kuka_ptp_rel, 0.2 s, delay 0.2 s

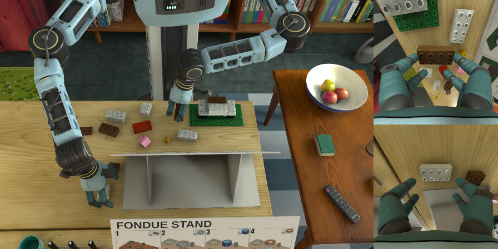R joints 79 47 -93 58 101 -71 -155, 585 -341 50, 6 20 -98, -96 28 0, 73, tips 18 -44 132, 19 45 131, -19 44 131, -19 -44 131. L joints 82 11 -97 100 -96 72 69, 357 -88 84, -7 -20 -98, 94 -34 1, 59, tips 19 37 131, 19 -38 131, -19 -25 130, -19 24 129. Torso joints 656. Base. Camera 1024 -238 1001, -54 16 -83, 23 97 4

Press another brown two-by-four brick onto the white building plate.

R: PTP_REL {A1 -0.08, A2 -0.06, A3 0.04, A4 -0.27, A5 0.10, A6 0.00, A7 -0.23}
R: GRIP(72.4)
L: PTP_REL {A1 -0.94, A2 3.98, A3 -1.33, A4 3.46, A5 -2.39, A6 -1.08, A7 2.10}
L: GRIP(44.1)
